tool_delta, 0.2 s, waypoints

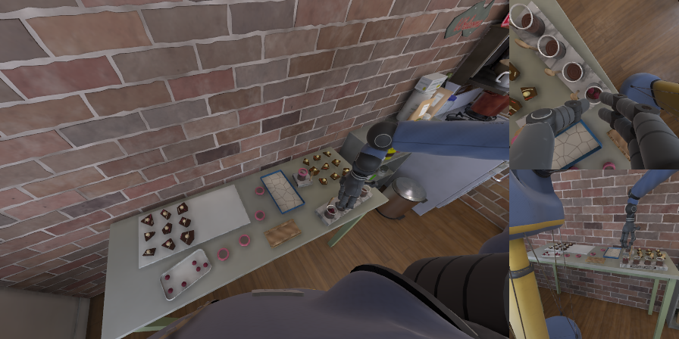R 394 712 426, 1 100 0, -25 0 -97, 15, tips 0 -19 177, 15 18 178, -15 18 178. Base. Camera 882, 0 76 65, 100 1 0

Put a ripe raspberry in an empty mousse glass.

R502498502500500500500t500500500i500500500m500500500 B494519489
